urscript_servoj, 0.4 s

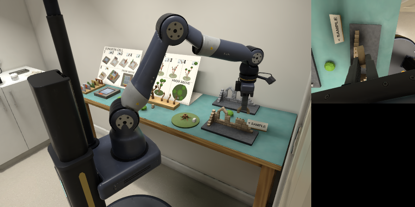R joints 28 39 69 0 73 29, 515 -245 148, 0 0 -100, -84 -54 0, 13. Torso joints 461. Base. Camera -256 -647 598, 53 72 -46, 78 -62 -7
servoj([0.4934, 0.6728, 1.1962, -0.0019, 1.2704, 0.5126])
rq_move(224)
set_torso([0.461])
set_base([0.000, 0.000, 0.0000])

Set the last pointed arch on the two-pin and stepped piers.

servoj([0.4023, 0.6754, 1.2721, 0.0029, 1.1932, 0.9269])
rq_move(254)
set_base([0.000, 0.000, 0.0002])
